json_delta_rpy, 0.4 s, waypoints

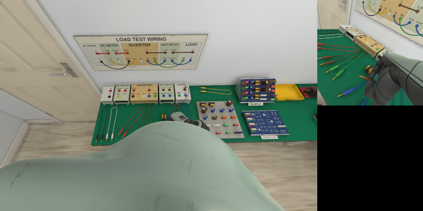R 386 7 93, -12 20 -97, 81 58 2, 0, tips 23 46 128, 24 68 131, 8 55 74, -14 52 66. Base. Head 15 61. Camera 93 17 888, 46 12 -88, 26 -97 0

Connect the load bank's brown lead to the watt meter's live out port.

{"arm": {"position": {"x": 41.3, "y": 8.9, "z": 78.1}, "rotation": {"roll": -12.8, "pitch": -10.5, "yaw": 2.7}, "thumb": {"thumb_x": 3.1, "thumb_y": 21.1, "thumb_z": -12.9}, "index": {"index_x": 4.4, "index_y": -21.0, "index_z": -13.8}, "middle": {"middle_x": 0.0, "middle_y": -1.1, "middle_z": 0.7}, "ring": {"ring_x": 0.0, "ring_y": -0.3, "ring_z": 0.7}}, "head": {"pan": 0.1, "tilt": 0.0}}
